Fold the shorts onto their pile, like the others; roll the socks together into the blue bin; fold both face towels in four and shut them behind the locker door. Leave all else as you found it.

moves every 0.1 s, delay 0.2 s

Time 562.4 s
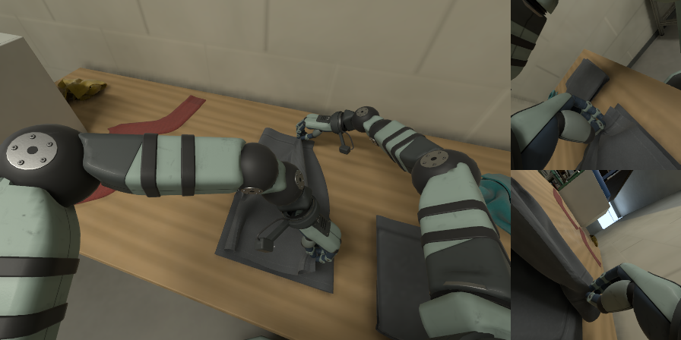C549 R535633397467590527416459534000t513537603i517549606m503549605r490542603e574581309 L526624294494600502406493533000t515460601i519449605m504453604r490456602e442551289 E488549

R503505497500497503500t502518491i500484494m500493497 L511517494502500504500
R503505497501497503500t503522488i500482492m501492496 L509517494502500504500
R502505497501498503500t503525486i499480491m501491496 L508515495502500504500
R502504496500498503500t503528483i497478489m501490495 L506514496501500503500
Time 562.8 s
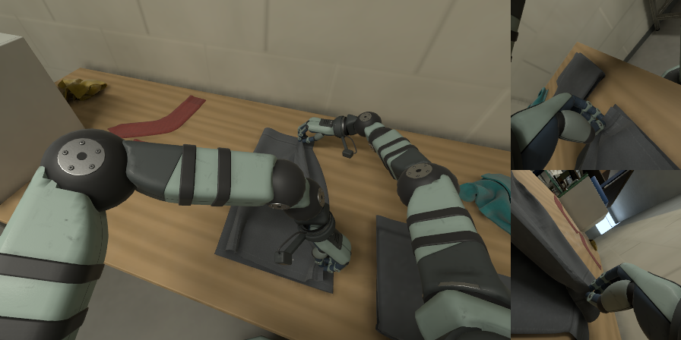C549 R536636397461588526417454531000t514537603i517550606m503549605r490542603e571590310 L531631292486599505407486532000t515460601i519449605m504453604r490456602e452553289 E488549

R501502495t503530480i495477488m500489494 L504511496501500503500
R500501496500499501500t503530480 L502507497
Rm500490495 L501503498
L500500498500500500500
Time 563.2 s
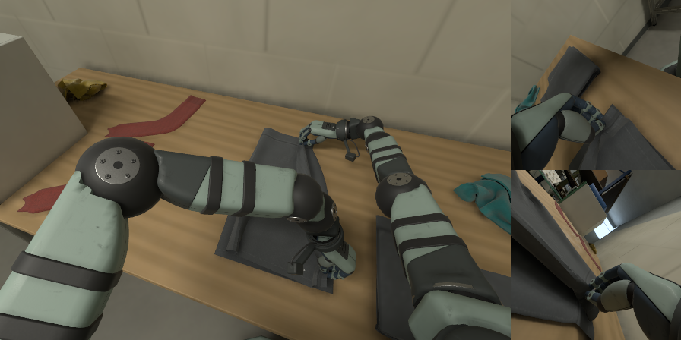C549 R538639396456587525418451529000t515538603i519549606m504547605r490542603e565596310 L534638291481598507407480532000t515460601i519449605m504453604r490456602e459555288 E488549

Rt504530480i498476488
R498497497
Rr500499500
Ri498475488
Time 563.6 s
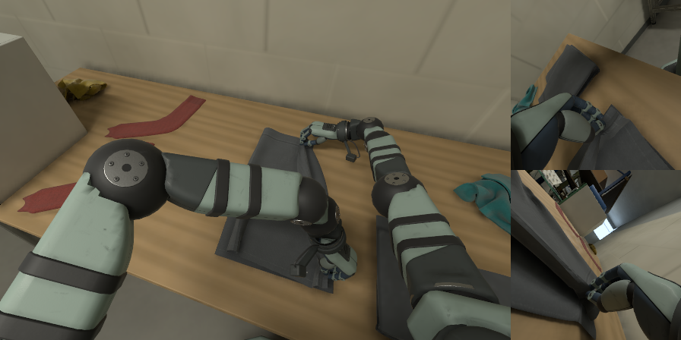C549 R538639396456586524418450528000t514538603i518549606m502547604r490542602e563596310 L534639291480598507407479532000t515460601i519449605m504453604r490456602e460556288 E488549

Rt504530481i498476488 Lt503476485i498522490
Rt502521488i499481492m501493497r500502500 Lt502479488i498520492m500507497
Rt500504498i499492497m501498499r500505500 Lt502481489i498519492m500506497
Rt499492502i500499499m501502501r500507500 Lt501488495i499514495m500504499r500499500
Rt500491502i503499499m501503501r500506500e506498498 Lt500501501i501507498m501500501r500496500
Rt499491502i502500499m501503501r500504500 Lt499510503i502502500m501497502r500495500
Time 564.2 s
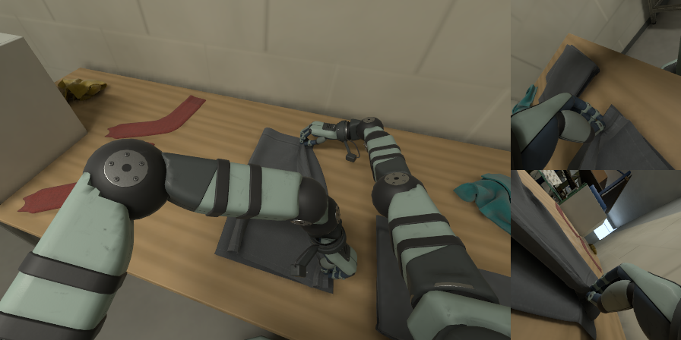C549 R538639396456586524418450528000t513537603i516550606m503546605r490544602e563596310 L534639291480598507407479532000t513460601i515449606m503454604r490456602e460556288 E488549

Rt499493501 Lt498512503i501501499m501496501r500495500
Rt499494500i500503500m500503500r500504500 Lt498514502i501498499m500494500r500495500
R499498496t500498500 L499499499t499508501i501497500
R499498496 Lt500503500m500498500
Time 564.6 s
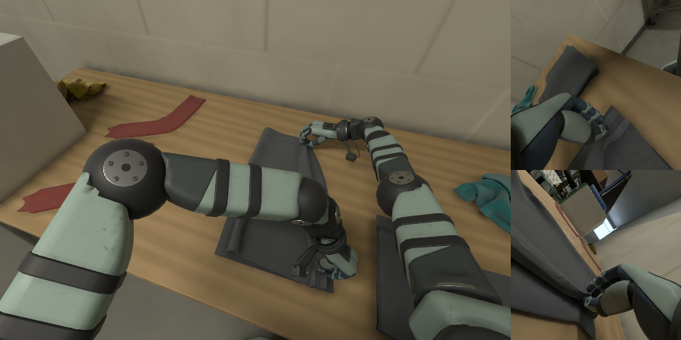C549 R538639396456586525418450528009t513527605i518549605m504549606r490549602e565596310 L534638290480598507408479532005t513469604i517451605m504451605r490451602e460556288 E488549

Ri500502501m500502500r500502500 Li500498501m500498501r500498500
R499497496t500498500i500503501m500503500r500503500e504498499 Lt500502500i500497500m500497500r500497500
Rt500499500i500502500m500502500r500502500e507496499 L500499498t500501500m500498500
R501496497501501499500t500496500i500504500m500504500r500504500 L501499498t500504500i500496500m500496500r500496500
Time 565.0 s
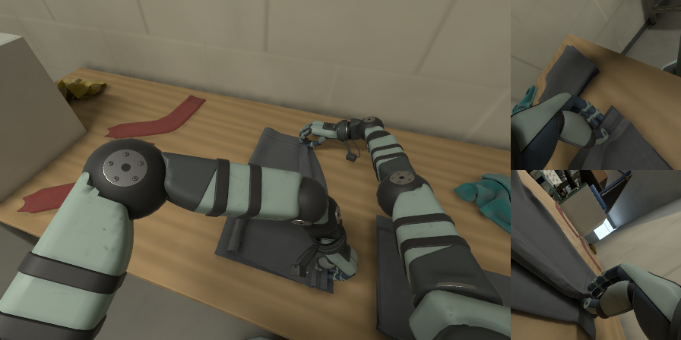C549 R538639396456586524418450528014t513526605i518552605m503552605r490553602e565596310 L534638290480598507408479532014t513474604i518448606m503447605r490447602e460556288 E488549

R502494496501502498500t500499500i500501500m500501500r500501500 L502498498t500501500i500498500m500499500r500498500
R506490492500503497500t500496500i500504500m500503500r500503500 L504494497t500504500i500496500m500496500r500496500
R510487489500505496500t500499500i500501500m500501500r500501500 L506489496t500501500i500499500m500499500r500499500
R514484487501505496500t500496500i500504500m500504500r500504500 L507485496t500504500i500496500m500496500r500496500
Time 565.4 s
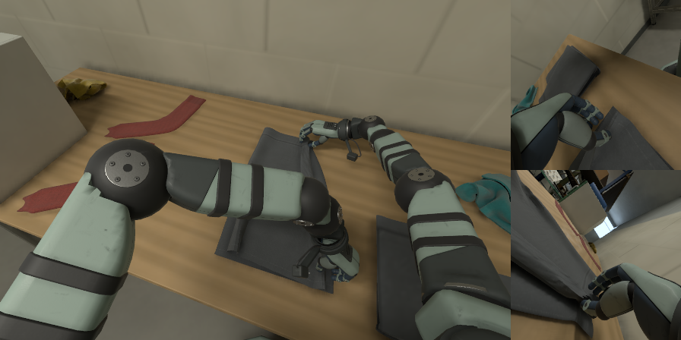C549 R539638396458587526418452529019t512523605i518555606m503555605r490556602e572592309 L535638290480598507408479532020t512477604i518444605m503444605r490444602e461556288 E488549

R515482485500505496500t500499500i500501500m500501500r500501500 L507482496t500502500i500499500m500499500r500499500
R515482485499506495500t500496500i500504500m500504500r500504500 L504481497500498499500t500504500i500496500m500496500r500496500
R515481485497507495500t500499500i500501500m500501500r500501500 L501481499500496498500t500501500i500499500m500499500r500499500
R515480484495509496500t500496500i500504500m500504500r500504500 L497481501500494496500t500504500i499496500m500496500r500496500
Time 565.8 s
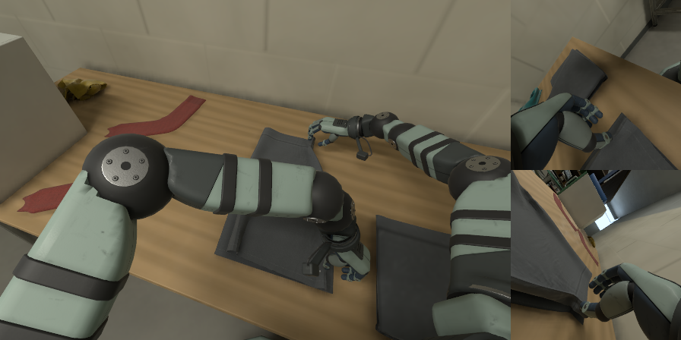C549 R546631391466589529418457536025t512521605i518558606m503558605r490559602e586578303 L538631289481598507407479532026t512480604i518441605m503441605r490441602e462552287 E488549

R515479483493511496500t500499500i500500499m500501500r500500499 L495480502499493495500t500502500i499499500m500499500r500499500e483499504
R514478480492511495500t500496500i500503500m500504500r500503500 L492479503499492495500t500505500i500496500m500496500r500496500
R514476478492511495500t500499500i500501500m500501500r500501500 L490477505499492495500t500501500i500499500m500499500r500499500
R515474476492511495500t500496500i500504500m500504500r500504500 L488476506499492495500t501504500i500496500m500496500r500496500
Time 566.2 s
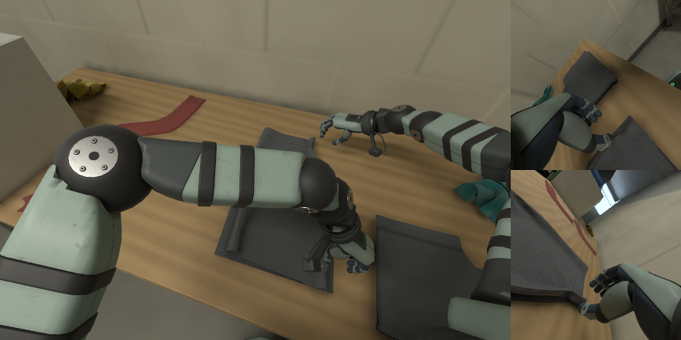C549 R553623384476594526422465551030t512518605i518560605m503561606r490561602e595565295 L537623290486599504404485523032t512483604i517438605m503438605r490438602e457550287 E488549

R516474474492511495500t500499500i500501500m500501500r500501500 L487475507499492495500t501501500i500499500m500499500r500499500
R516473473492511495500t501496500i500504500m500504500r500504500 L484474508500492495500t500505500i500496500m500496500r500496500
R516472472493510496500t501499500i500501500m500500499r500501500 L482473510500492495500t500501500i500499500m500499500r500499500
R515472473493510496500t500496500i500504500m500503500r500504500 L481474510499493496500t500504500i500496500m500496500r500496500
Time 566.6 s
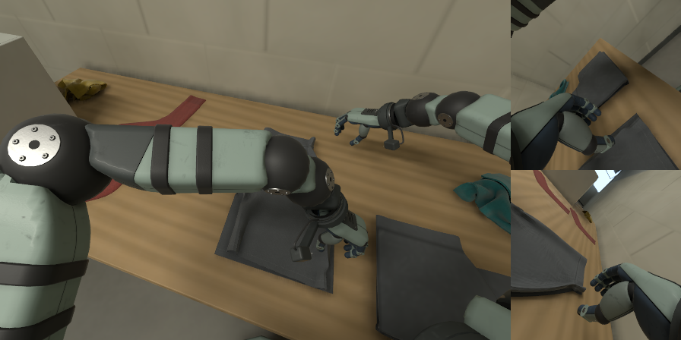C549 R560613374486597518430478568036t512515605i518563605m503564606r489564602e602556285 L533612293493600502401493511038t513486604i518435605m503435605r490435602e447547287 E488549

R514475475493509496500t500499500i500501500m500501500r500501500 L483476509499494497500t500501500i500499500m500499500r500499500
R510480480495507497500t500496500i500504500m500504500r500504500 L486481507499495497500t500504500i500496500m500496500r500496500
R507486485497505498500t500495500i500504500m500504500r500504500 L489486505500496498500
R504493492498502498500m500504500 L494493502500498499500t500503500
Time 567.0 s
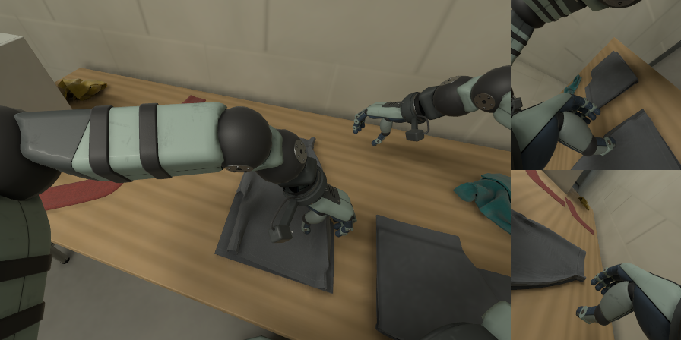C549 R567602363493599509439488579041t513513605i518566605m503566605r489567602e607551275 L526602298499600500400499501044t512489604i518432605m503432605r490432602e436543286 E488549

R501497497
R499499499
hold
L499499499
